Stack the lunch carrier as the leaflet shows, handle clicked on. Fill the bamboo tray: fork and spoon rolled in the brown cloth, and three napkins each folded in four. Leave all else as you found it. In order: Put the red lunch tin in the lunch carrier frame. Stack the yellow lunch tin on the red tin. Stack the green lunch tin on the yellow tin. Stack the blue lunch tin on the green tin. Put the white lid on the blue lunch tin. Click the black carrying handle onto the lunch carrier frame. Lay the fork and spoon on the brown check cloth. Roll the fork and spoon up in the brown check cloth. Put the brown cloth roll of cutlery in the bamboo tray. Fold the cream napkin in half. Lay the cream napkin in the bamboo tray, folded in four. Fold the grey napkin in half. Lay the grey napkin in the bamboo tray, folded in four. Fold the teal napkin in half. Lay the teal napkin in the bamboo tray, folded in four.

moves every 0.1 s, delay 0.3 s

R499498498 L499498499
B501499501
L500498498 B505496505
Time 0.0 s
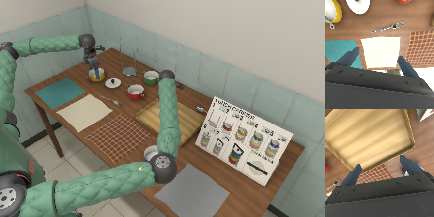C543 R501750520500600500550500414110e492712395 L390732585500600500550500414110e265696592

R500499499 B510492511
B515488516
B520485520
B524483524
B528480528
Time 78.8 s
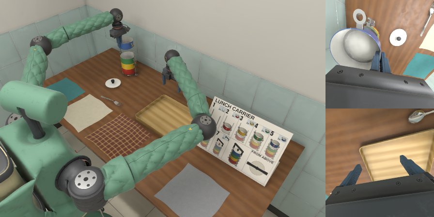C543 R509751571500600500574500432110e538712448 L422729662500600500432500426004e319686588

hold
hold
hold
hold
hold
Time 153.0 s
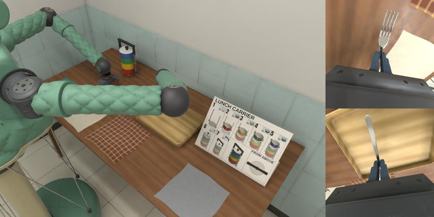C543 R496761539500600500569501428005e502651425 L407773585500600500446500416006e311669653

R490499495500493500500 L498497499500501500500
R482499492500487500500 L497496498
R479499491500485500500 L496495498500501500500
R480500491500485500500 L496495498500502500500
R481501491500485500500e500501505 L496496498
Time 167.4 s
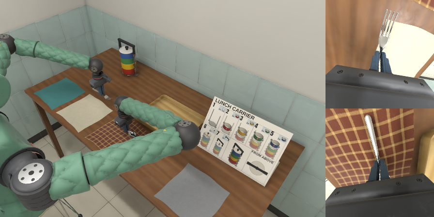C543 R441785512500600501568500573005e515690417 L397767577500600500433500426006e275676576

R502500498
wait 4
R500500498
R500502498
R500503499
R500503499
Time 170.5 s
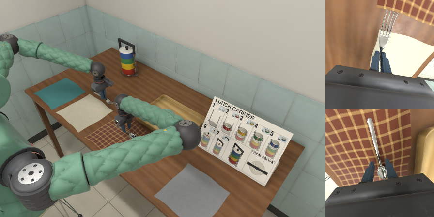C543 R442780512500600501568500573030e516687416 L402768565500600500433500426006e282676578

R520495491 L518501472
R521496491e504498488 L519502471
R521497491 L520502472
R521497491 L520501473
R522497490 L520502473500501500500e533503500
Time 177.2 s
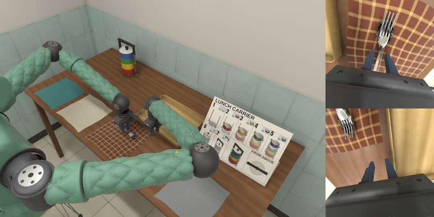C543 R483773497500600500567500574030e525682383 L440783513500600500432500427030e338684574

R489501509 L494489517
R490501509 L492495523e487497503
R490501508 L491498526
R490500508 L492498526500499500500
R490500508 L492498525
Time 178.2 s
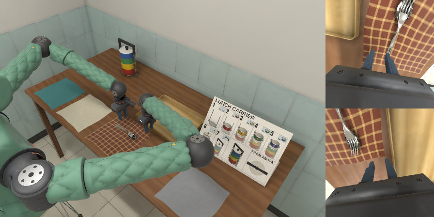C543 R474775506500600500567500574030e523683395 L434776534500600499433500426030e321680578

R497507501 L495504518e495504501
R499507500 L496509511e502506500
R499506499 L498510506
R499504499 L499509503
hold
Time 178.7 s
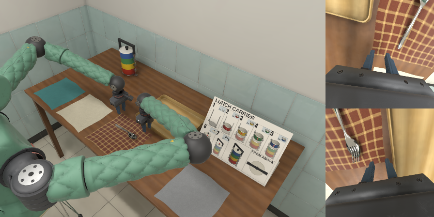C543 R471779508500600500567500574030e522686399 L430777546500600500433500426030e315681578

hold
hold
hold
R500499499
R501499498 L500499498
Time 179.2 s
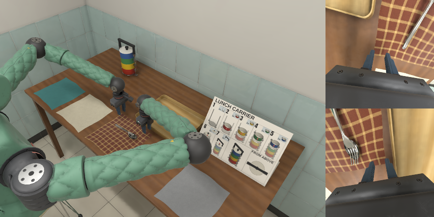C543 R471781508500600500567500574030e522686399 L430781548500600500433500426030e315682578

hold
L500499498
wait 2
R499501499 L499501499
R499504499 L499504499
R500508500 L499508500
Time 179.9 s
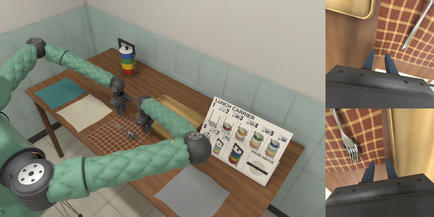C543 R472781508500600500567500574030e522686398 L430781547500600500433500426030e315682578

R500510500 L500510500
R499511499 L500510500
R499510499 L499509499
R499508499501499500500 L499508499
R499505499 L499506499
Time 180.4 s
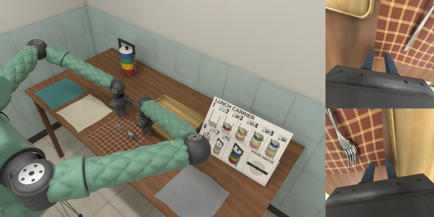C543 R472786508500600500567500574030e522689399 L430786547500600500433500426030e316685578

hold
hold
R500499500
hold
hold
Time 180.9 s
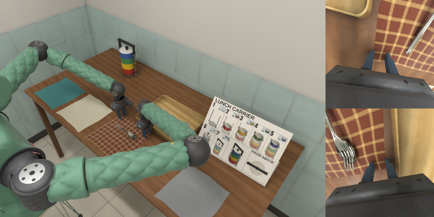C543 R471789508500600501567500575030e521691399 L430789547500600500433500426030e316687578

R499498499
R499499499 L500499499
R499500499 L500500499
R499501499 L499501499
R500502499 L499502500
R500502499 L499502500
hold
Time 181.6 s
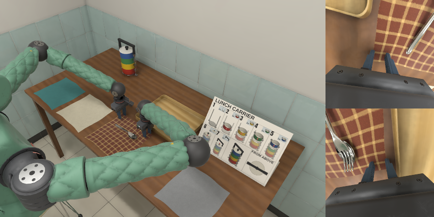C543 R471789508500600501567500574030e521692399 L430789547500600500433500426030e317687578

R500502499500500500493 L499502499500500500493
hold
hold
hold
hold
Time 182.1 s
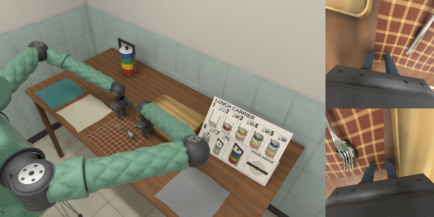C543 R471789508500600501567500574027e521692399 L430789547500600500433500425024e317688578

L499501500
R499502499500500500497 L499501500500500500497
hold
L499501499
R499501499
R499501499500500500495 L499501499500500500496
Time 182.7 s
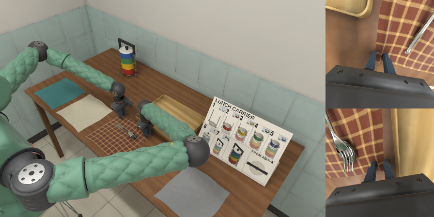C543 R471789508500600501567500574021e521692400 L430789547500600500433500425021e316688578

hold
L499502499
R500502499
R500502499500500500497 L499501499500500500495
hold
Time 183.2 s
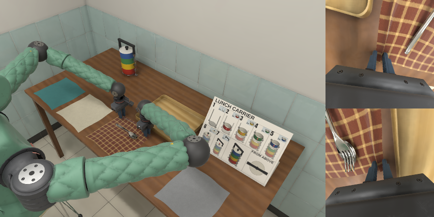C543 R471789508500600501567500574016e521692400 L430789547500600500433500425017e316688578

hold
R499502498 L499502499
R499501498500500500496 L499502499500500500497
hold
R499502499 L499501499
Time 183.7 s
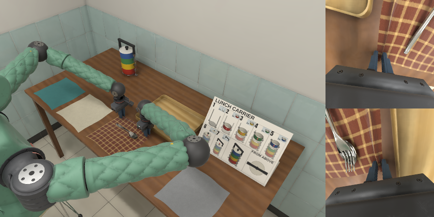C543 R471789508500600501567500574013e521692400 L430789547500600500433500425012e316688578

hold
R500502499500500500497 L499501499500500500497
hold
L498502499500500500506
hold
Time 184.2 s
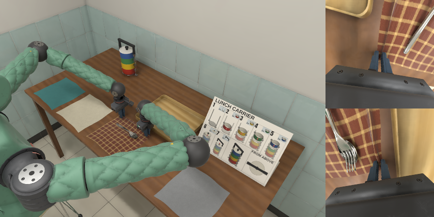C543 R471789508500600501567500574007e521692400 L430789547500600500433500425003e316688578

L499502499500500501495
R499501498
L499501499
R500502499
hold
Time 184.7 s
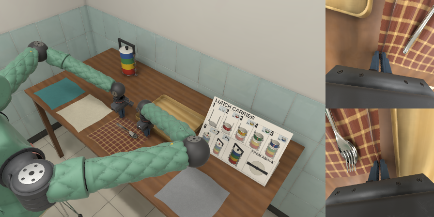C543 R471789508500600501567500574006e521692400 L430789547500600500433500425007e317688578

L499502499
hold
hold
hold
hold
L499501499
hold
L499502499
hold
hold
L499501499
hold
L499502499
hold
hold
hold
L499501499
hold
L499502499
hold
hold
hold
L499501499
hold
L499502499
hold
hold
hold
L499501499
hold
L499502499
hold
hold
hold
hold
L499501499
hold
L499502499
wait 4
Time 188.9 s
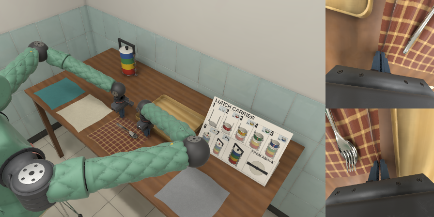C543 R471789508500600501567500574006e521692400 L430789547500600500434500425002e317688578

L499501499
hold
L499502499
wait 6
R499500498500500499500 L498500498501500499500
R499498498501500499500 L498498498
R499495498502500498500 L498495498502500498500
R499491498503500497500 L498492498503500498500
R498489498503500497500 L497489497503500497500
R498489498503500497500 L496489496503501497500
R497490497504500496500 L497490496504501496500
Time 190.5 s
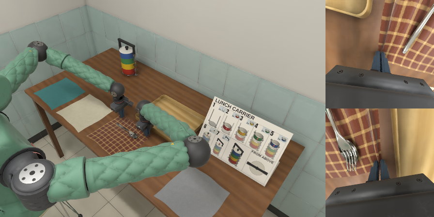C543 R471788508503600503567496574006e522691398 L430788547503600503434504425002e315687579

R497492497504500496500 L497492496504500496500
R497493497504500497500 L497493496504499497500
R497494497504500497500 L497494496504500497500
R497494497504500496500 L497494496504500496500
R496493496504500496500 L496493495504500496500
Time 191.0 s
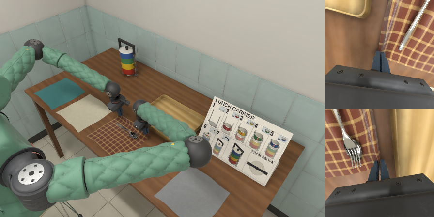C543 R470783507509599510566486574006e522688396 L428783545509599510434513426002e311685579

R496493496504500497500 L496493495504500497500
R497494496504500497500 L497494495504500497500
R497496496504500496500 L497495496504500496500
R497497496504500496500 L496496495504500496500
R496497496503500496500 L496498495504500496500
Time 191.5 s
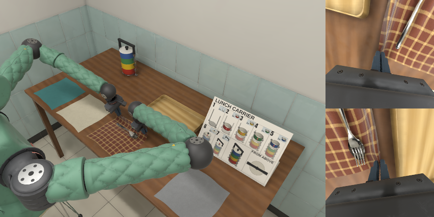C543 R468780505515597518565477572006e523687393 L427780543516597517435523428002e308684579

R496498496504500497500e500500502 L496499495504500497500e502501500
R495499495504500497500 L496499495504500497500
R496499495504500496500 L496498495504500496500
R496499495504500496500 L495499495505500496500
R496499495504500497500 L496499495505500496500
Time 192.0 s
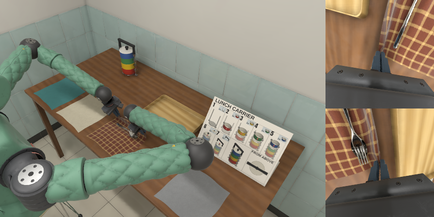C543 R467780503522594525563467570006e523687392 L425780541522595524437533430002e306684579

R496499495504500497500 L496499495504500497500
R496499495504500496500 L496499495504500497500
R496500495504500496500 L495500494504500496500
R495501494504500496500 L495501494504500496500
R495503494504500496500 L494503494504500497500
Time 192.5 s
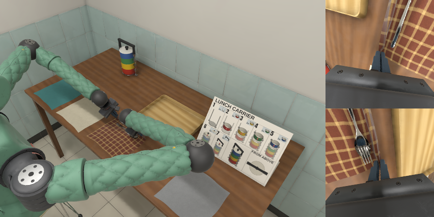C543 R465780501528590532561457567006e524688391 L423780539528591531439542433002e304686579

R495504493504500496500 L494505493504500497500
R494505493503500497500 L495505493504500496500
R494505493504500497500 L494505493504500496500e502506500
R495503494504500497500 L494504494504500497500e503505500
R495502494503500497500 L496503494503500497500
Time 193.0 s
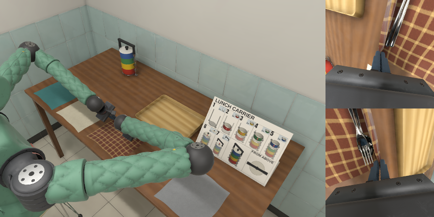C543 R462782498534586538557449564006e524691391 L420782536534587537442550436002e303689579

R496502496502500498500 L497502495502500498500
R497502497501500499500 L497501497502500499500
hold
L499499499
hold
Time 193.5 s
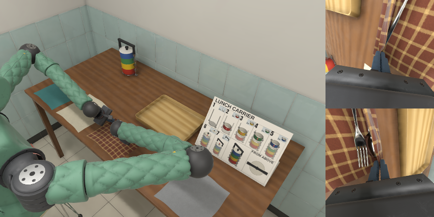C543 R460784496538582542555443561006e523695390 L418784533538582542445557439002e303692579

hold
R499498498 L499499499
R498498497 L499499498
R498498496e500498501 L498498497
R497498495 L497498496
R496497495 L497498496
R496498494 L496498496
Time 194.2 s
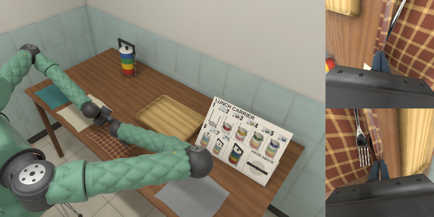C543 R459784495538582542555443561006e523695390 L417785533538582542445557439002e303693579

R496497494 L496498496
R496497494 L496498495
R496497495 L497498496
R497498495 L497498497
R498498496 L498498497
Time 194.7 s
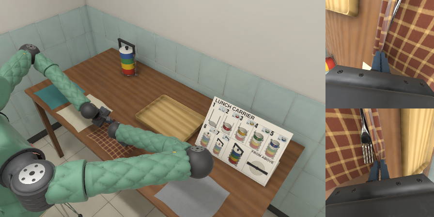C543 R458783493538582542555443561006e524695390 L416784531538582542445557439002e302693579

R498498497
R499498498 L499499499
L499499499
hold
hold
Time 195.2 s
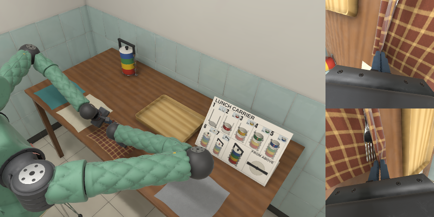C543 R456782491538582542555443561006e524695389 L415784530538582542445557439002e302693579

R500499499500500499518 L499499499500500500522
hold
hold
hold
hold
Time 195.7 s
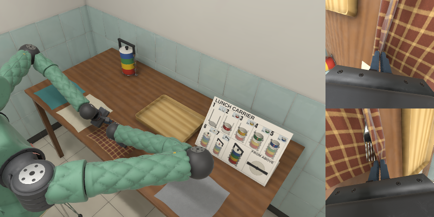C543 R456783491539582542554443561006e524695389 L415784530538582542445557439017e302693579

hold
R498497497500500501500 L498497497
R496496494 L495496495
R494495491 L492496493499500501500
R493495489499500501500 L491495491
R492494488498500502500e500495499 L490494490498500501500
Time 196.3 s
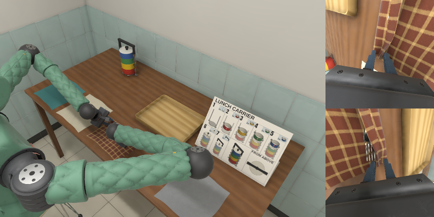C543 R456782490538582542555443561024e524695388 L414783529538582542445557439024e301693579

R491493488497500502500 L490494490497500502500
R491493490496500503500 L491493491497500504500
R493493492496500504500 L492492493496500504500
R494492494495500504500 L493492494495500504500
R494492494495500505500 L493493494495500505500
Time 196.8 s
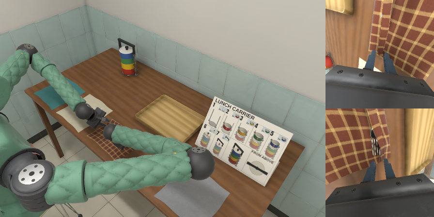C543 R452779484536585539556447563024e524693387 L409781525536585539443553437024e299692579

R494493494495500505500 L494493494495500505500e502489501
R494493494495500505500 L494492494495500505500
R493493495495500504500 L494492494495500504500
R494493495495500504500 L493492494495500504500
R494493495495500504500 L493492494495500505500
